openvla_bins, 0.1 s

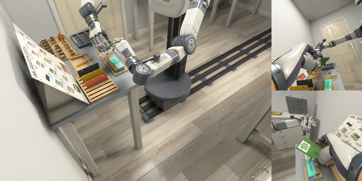R -144 -242 960, 57 71 40, -8 54 -84, 55, tips 15 10 124, 21 80 126, 4 80 126, -12 79 122, -28 77 109. L -70 -220 885, -29 -34 90, 49 75 44, 13, tips 15 -33 125, 23 -60 125, 6 -61 126, -10 -40 66, -21 -39 59. Base. Camera 1467, -6 -69 -72

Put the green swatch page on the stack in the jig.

129 129 129 136 133 141 106 128 128 128 128 128 128 128 128 128 128 128 128 128 128 128 129 134 124 111 128 127 34 128 128 128 128 128 128 128 128 128 128 128 128 128 128 128 128 128 128
